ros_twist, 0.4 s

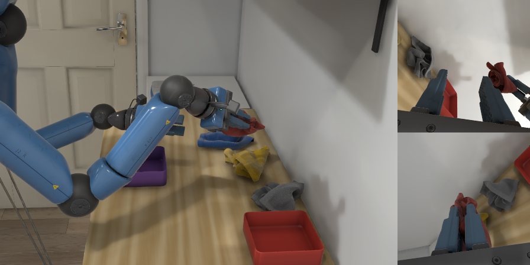R 685 -32 1092, 76 41 -50, -17 -62 -76, 11. L 544 148 1001, 97 -23 -3, -10 -53 84, 48. Base. Camera 441 -1132 1590, 11 90 -43, 99 -11 3

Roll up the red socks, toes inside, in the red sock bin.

right_twist: {linear: {x: -0.017, y: -0.003, z: -0.006}, angular: {x: 0.00, y: 0.00, z: 0.00}}
right_gripper: {position: 0.007}
left_twist: {linear: {x: 0.005, y: 0.002, z: 0.004}, angular: {x: -0.64, y: 0.22, z: -0.19}}
left_gripper: {position: 0.048}
cmd_vel: {linear: {x: 0.000, y: 0.000}, angular: {z: 0.000}}
